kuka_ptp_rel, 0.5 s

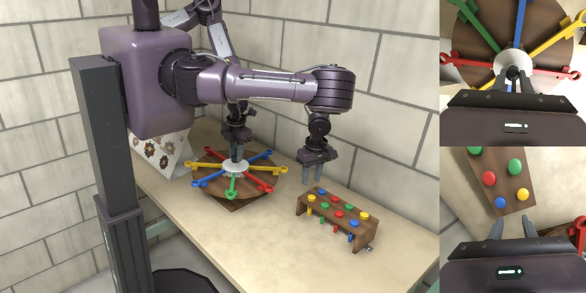R joints 93 52 -116 97 -66 -1 -125, 471 -281 121, 0 0 -100, -98 19 0, 40. L joints 116 -11 -125 110 -45 11 -145, 316 -59 159, 0 0 -100, 12 -99 0, 29. Torso joints 841. Base. Camera -287 -877 743, 48 74 -47, 83 -55 -1

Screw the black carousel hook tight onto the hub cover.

L: PTP_REL {A1 1.24, A2 -1.03, A3 -0.90, A4 -0.03, A5 1.78, A6 0.73, A7 -8.85}
L: GRIP(55.9)
